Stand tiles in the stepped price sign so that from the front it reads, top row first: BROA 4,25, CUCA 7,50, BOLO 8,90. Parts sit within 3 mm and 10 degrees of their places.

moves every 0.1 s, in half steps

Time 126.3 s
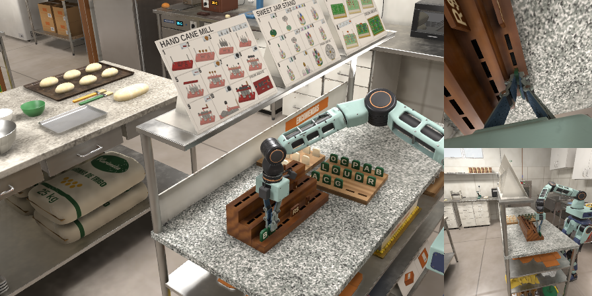C528 R533741567500600500574500433008e615643579

R500500500500500500507
hold
hold
hold
R500486500
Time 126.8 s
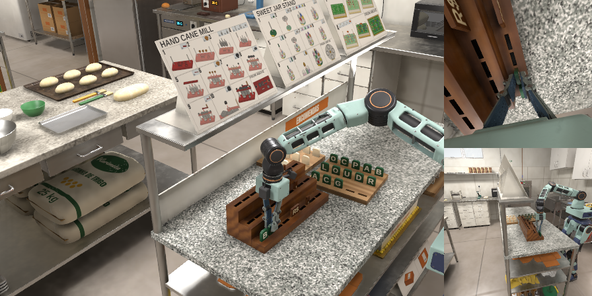C528 R533741567500600500574500433015e615643579

R500468500
R501444501e509476498
R504428507500502500500e516470499
R522442537499514499500e529470509
R542466567499528499500e546474521
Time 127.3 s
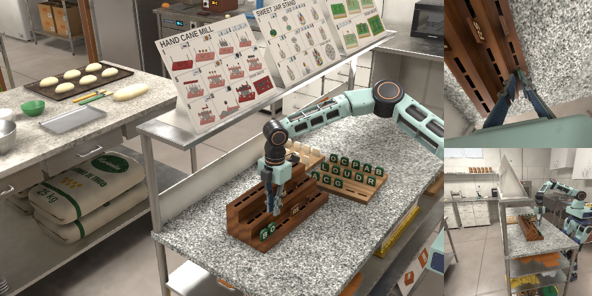C528 R536727572500600500569500427015e619636579

R554484586500534500500e555480528
R555490588500536500500e555486528
R555492588500536500500e553490525
R554494586499536499500e548492521
R555494588500536497500e546494518
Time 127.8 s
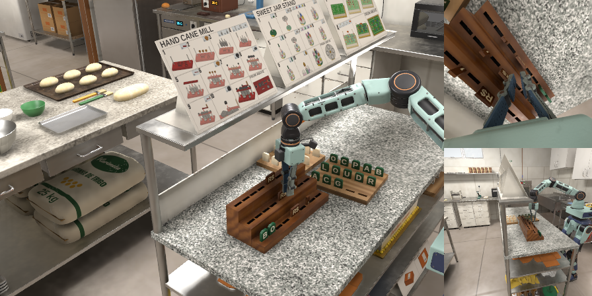C528 R551724596500600500540500408015e634632586

R556492589501536499500e544494516
R556492589500536500500
R555492591500536500500
R552492588500536500500
R554492586501536499500e530506513
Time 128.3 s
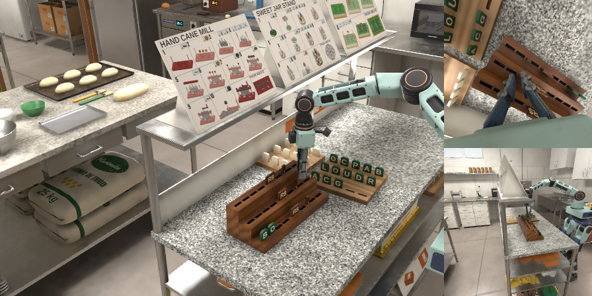C528 R566722620500600500507500400015e645631590

R558492591501536499500
R555496588500536500500
R554502586500536500500
R556510589501536499500
R555516588501536499500e509534516
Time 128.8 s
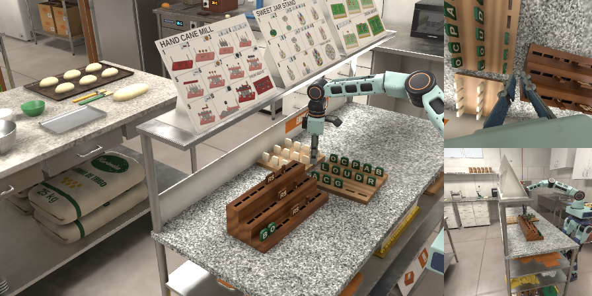C528 R581722645500600500472500404015e651635594

R552518585500534500500
R554522586500534500500
R555522588501536499500
R546526577503532500500
R539532564503526500500
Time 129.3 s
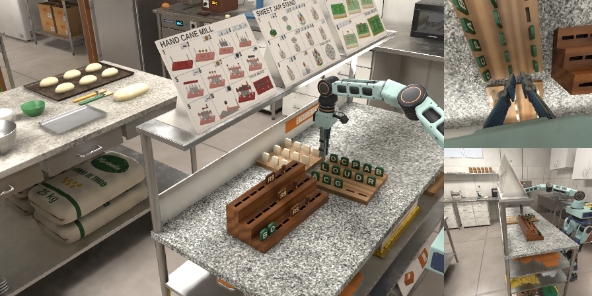C528 R595728667500600499444499417015e649647597

R524538538501514499500
R509540516501506499500
R498530504
R499518501
R500508500
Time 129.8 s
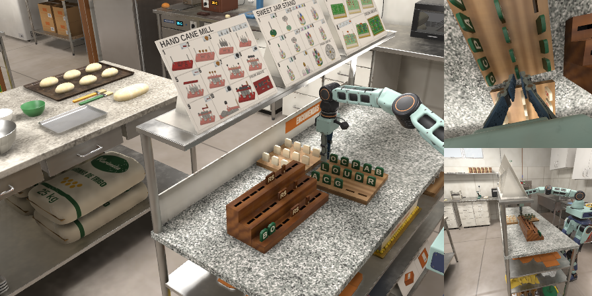C528 R597736670500600500440500420015e646655598

R500504500
hold
hold
R500508500500500500510
R500516500
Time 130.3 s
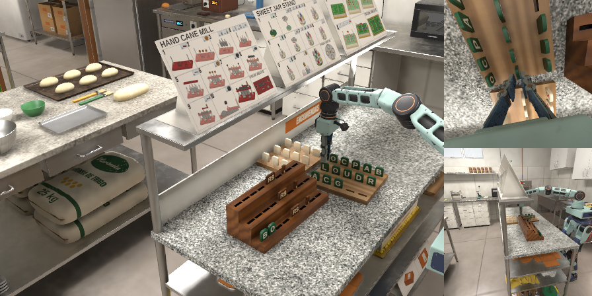C528 R598738670500600500440500420017e646655598

R500522500
R500522500
R500520500
R500516500
R500510500
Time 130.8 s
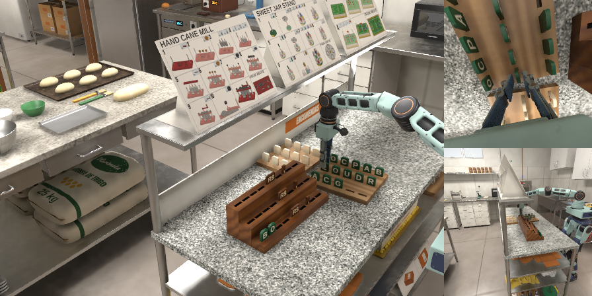C528 R598743670500600500440500420025e646658599

R500506500
hold
hold
hold
R500500500500500500475
hold
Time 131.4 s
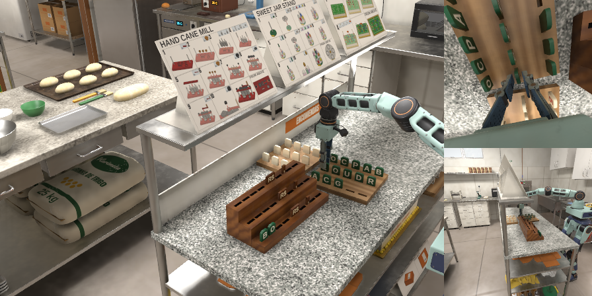C528 R597743670500600500440500420021e646658599

hold
hold
hold
hold
R501490501
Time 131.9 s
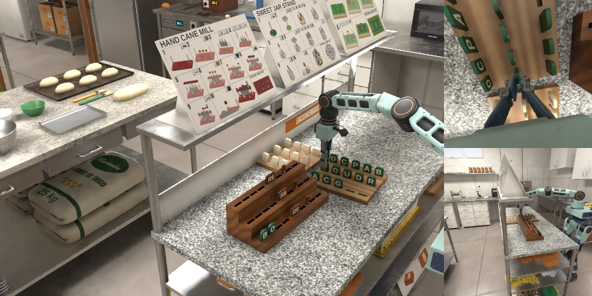C528 R597743670500600500440500420008e646658599

R501474501
R499454499e507480499
R497432497e509468495
R488432478500490500500
R467446446500476500500
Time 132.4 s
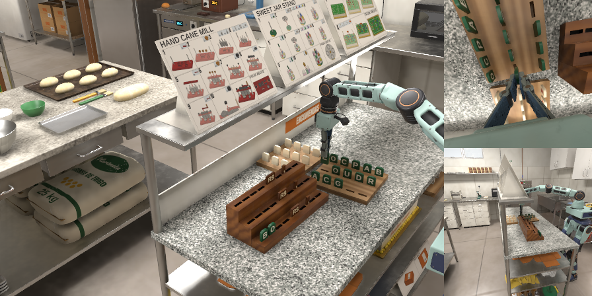C528 R595729667500600500444500417008e648651598

R453460424500466500500
R451470415499464499500
R449474414497462500500e509460489
R448474412497462500500
R449474417499464501500
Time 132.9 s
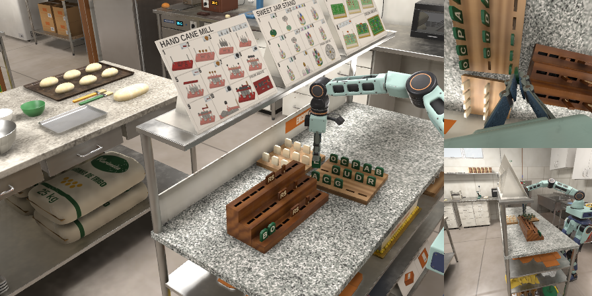C528 R582721644500600501476501403008e652635594

R446474417499462501500
R448474415499462499500e487476485
R449474414499462499500e485480486
R449480414497462500500e481482485
R448488412499462501500e477486486
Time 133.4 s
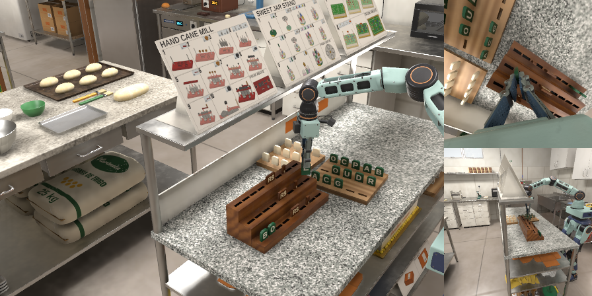C528 R567714621500600500512500401008e648628590

R445500412500462500500e471496489
R448512415500462500500
R449524417497462500500
R450530418499464501500
R450534418499464501500e458518492
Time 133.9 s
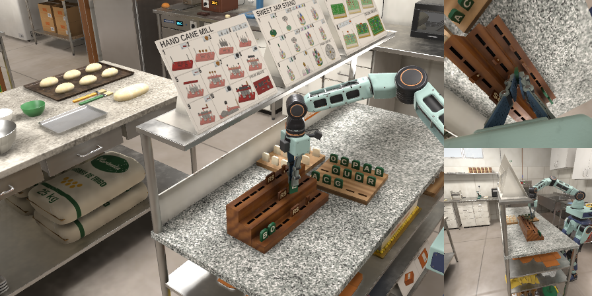C528 R553720597500600500547500412008e639628587

R449536417500464500500e454522491
R453534421500466500500e454522488
R454530425500468500500e457520485
R462530437499472501500e460522488
R471530453500478503500e471518491
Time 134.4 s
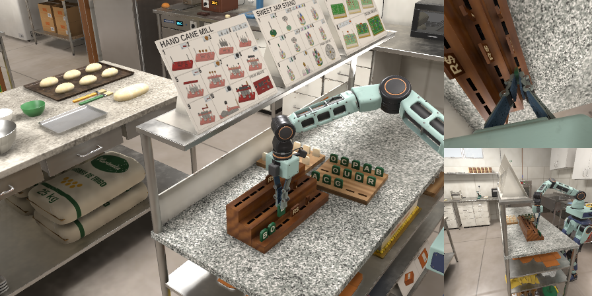C528 R541729578501600500571500429008e626634583

R483530472500486503500e480518496
R494526487e487516501
R497520497
R499516499500500500500
R500512497
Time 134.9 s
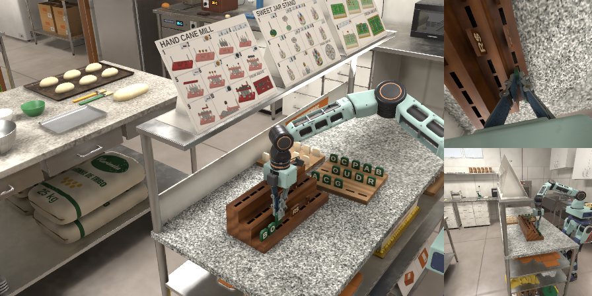C528 R539735575500600500574500433008e623638583

R500506500
R501502501
hold
R500502500
hold
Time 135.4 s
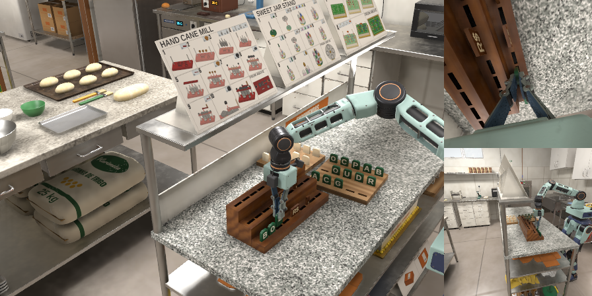C528 R540735575500600500574500432008e623638583

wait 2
R500502500
R500506497
R500510497
R500512500
R500512500
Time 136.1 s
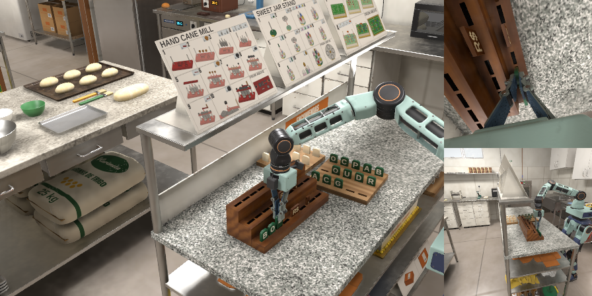C528 R540737574500600500574500432008e622639583

R500510500
R500510500
R500512500
R500512500
R500510500
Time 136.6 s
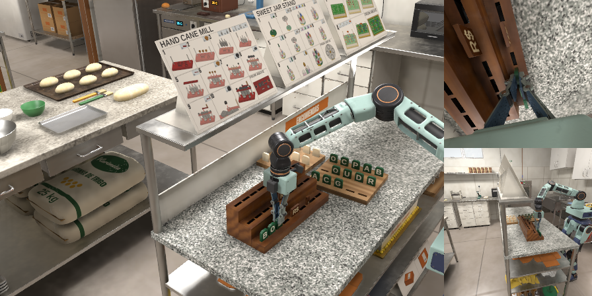C528 R540741574500600500574500432008e621641583

hold
hold
R500502500500500500510
R500502500500500500507
hold
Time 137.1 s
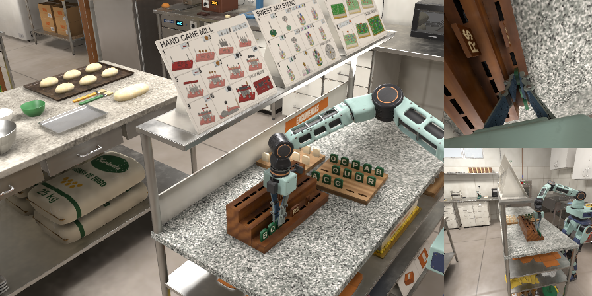C528 R540741574500600500574500432015e621641583

hold
R500492500
R500476500
R501456501e510482499
R503434503e514472498
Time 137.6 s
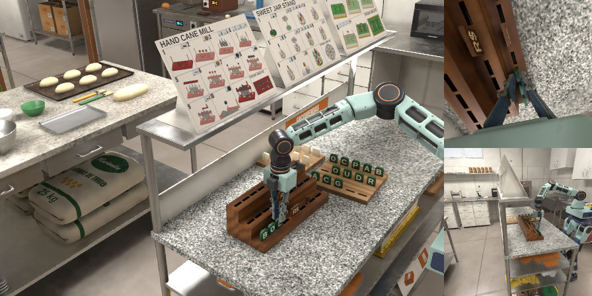C528 R540738574500600500574500432015e622639583

R515434519500508500500e523468501
R537460547500524500500e540472512
R556484574499536499500e557480521
R564496583499538499500e558486523
R562502581500538500500e557490521
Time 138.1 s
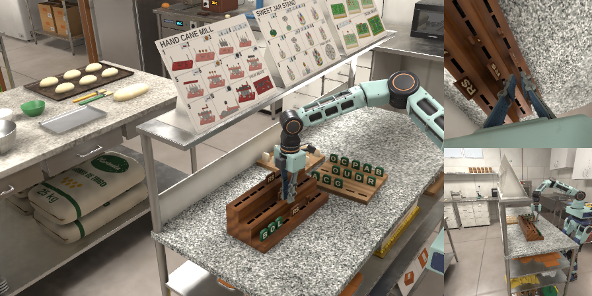C528 R550726588500600500557500418015e634632586

R564504583500540500500e554490518
R562502584499540499500e552492515
R562500584500540500500e546496515
R562502581500538500500e546496512
R562502581500538500500e542498511
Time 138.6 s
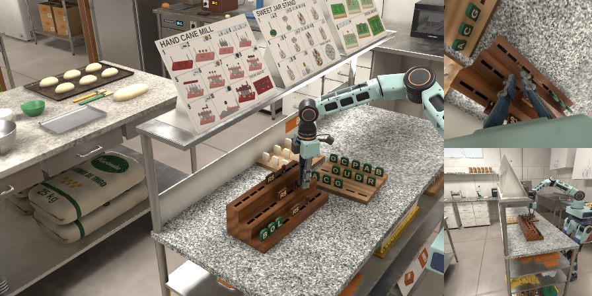C528 R568727611500600500522500402015e649630591

R562502581501540499500e539502511
R564502583501540499500
R565502584500540500500
R561502582500538500500
R561502582500538500500e525514510
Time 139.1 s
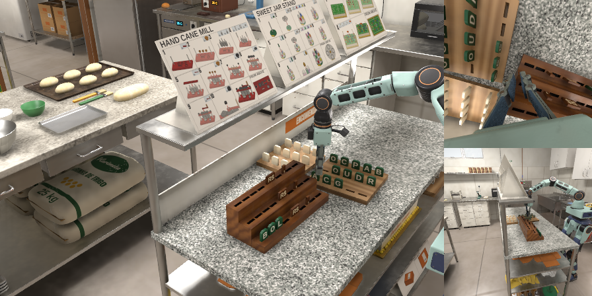C528 R585727634500600500485500401015e658631593

R562502581500538500500e523518511
R562502581501538499500e519520509
R562502581501540499500e512522511
R560506578501538499500e509524510
R554510569501532499500
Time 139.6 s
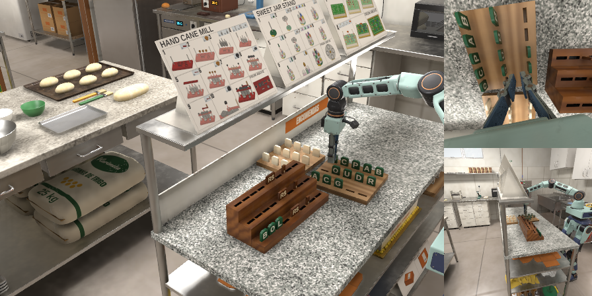C528 R602728656500600500450500414015e663637597

R538520552500524500500
R520532528
R505536509503504500500
R500526500
R500512500
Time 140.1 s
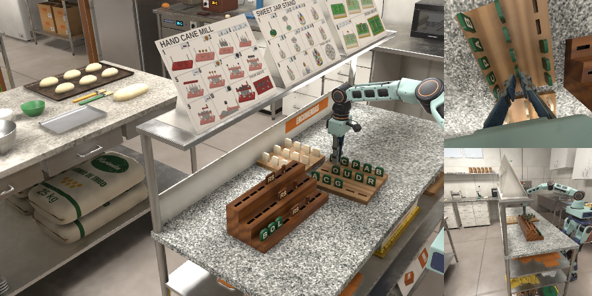C528 R607735663500600500440500420015e663643599

hold
hold
hold
R500508500500500500510
R500518500
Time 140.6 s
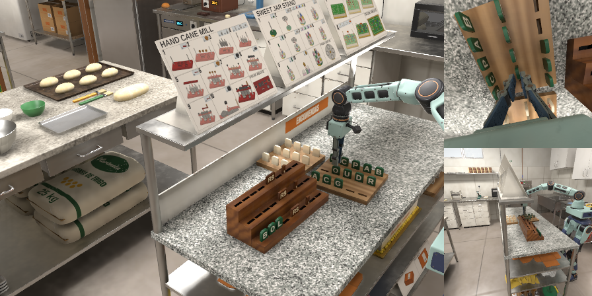C528 R608737663500600500440500420015e663643599

R500524500
R500526500
R500524500
R500518500
R500510500
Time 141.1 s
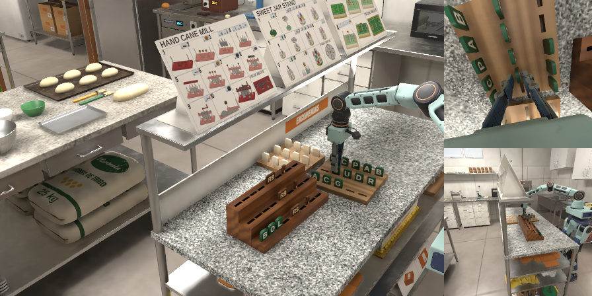C528 R608743663500600500440500420025e662646599

R499506499
hold
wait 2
R500500500500500500475
hold
hold
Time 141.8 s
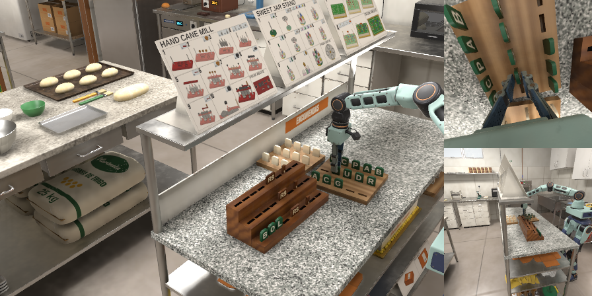C528 R607744663500600500440500420017e662647599

hold
hold
hold
R500490500
R500474500
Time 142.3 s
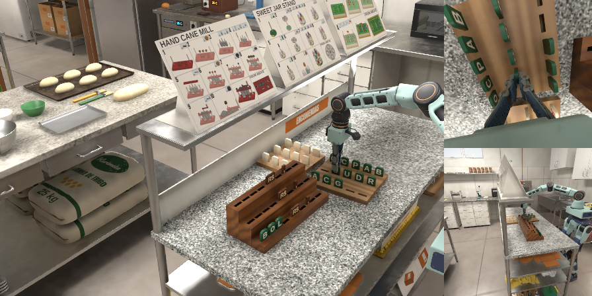C528 R607743663500600500440500420008e662646599

R499454499e506480495
R497434497500498500500e506472492
R486436478499488499500e503466489
R460452447499472499500
R443472425500460500500
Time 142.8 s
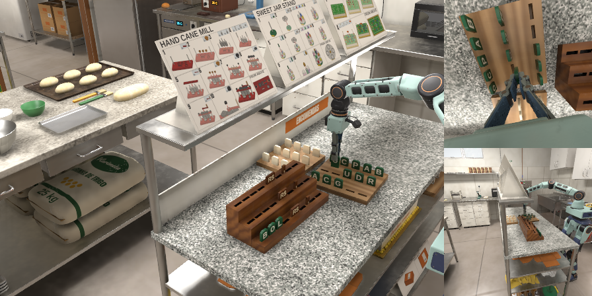C528 R603729657500600500449500414008e664637597

R438480419500458500500
R439482418499458499500
R439484420497458500500e485482489
R439488420499458501500e485488492
R439494418499458501500e479490492
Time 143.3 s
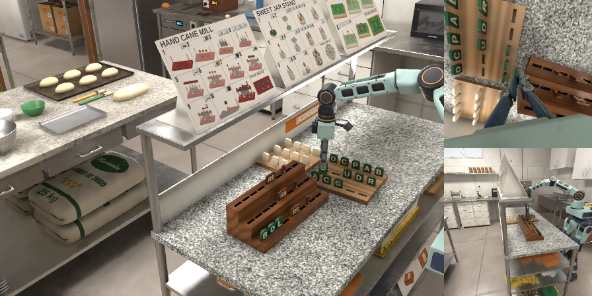C528 R588724637500600500483500402008e660630593

R439498418500458500500e472492493
R439500420500458500500e468496494
R439500420499458501500e465500494
R436500417497456500500e461502492
R439502418500458500500e458504492
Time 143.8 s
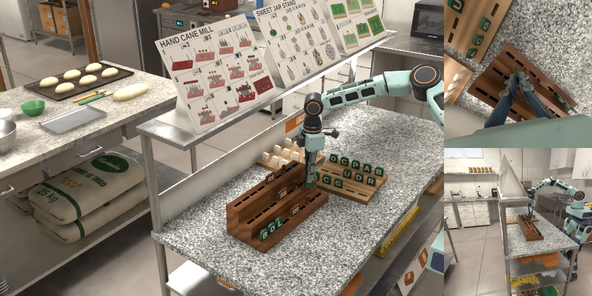C528 R570724613500600500527500404008e651628591

R438504419500458500500e454506491
R439504418499456501500e452510489
R436504417499456501500e448512487
R439506420500458500500e447514486
R446510428500462500500e450516486
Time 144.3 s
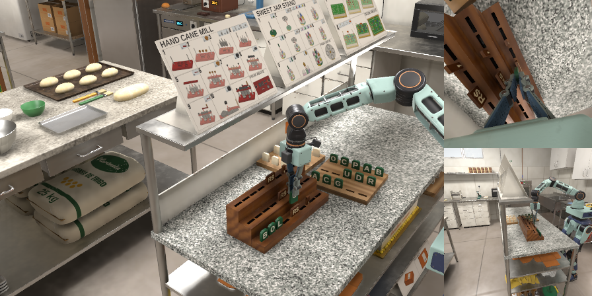C528 R554725593500600500560500420008e637631587

R459520443499472501500e461518489
R476534468500484503500e476520497
R491538490e487520504
R499534499e491518505
R500526500500500500500
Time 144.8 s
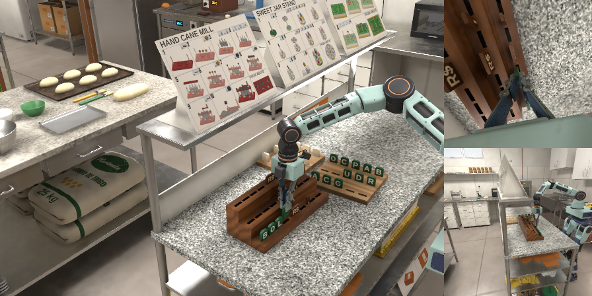C528 R546733582500600500574500432008e630636586

R500516500
R500510500
hold
R500504500
hold
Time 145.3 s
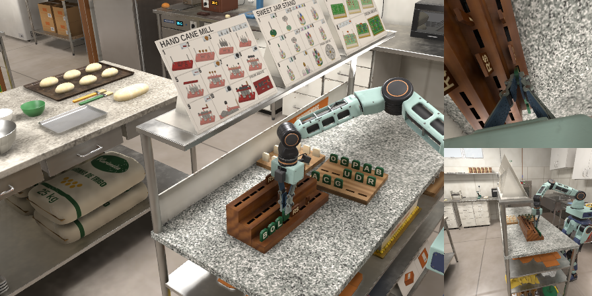C528 R546736582500600500574500432008e629637587

hold
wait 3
R501502499
R501504499
R503506500
R503508500
